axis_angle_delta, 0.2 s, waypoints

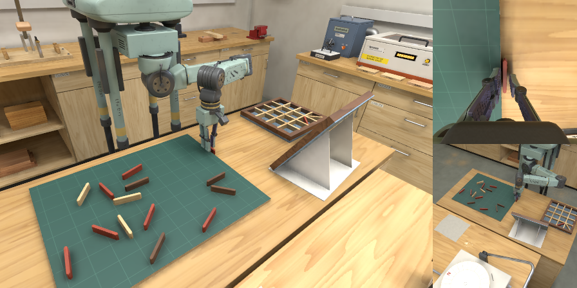R 518 42 30, 0 0 -100, -1 100 0, 17. Base. Camera 1146 -441 548, -65 53 -55, 61 79 4

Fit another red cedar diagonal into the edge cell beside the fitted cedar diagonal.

position: 0.0 0.1 0.0; gripper: 1.2
base: 0.0 0.0 0.0
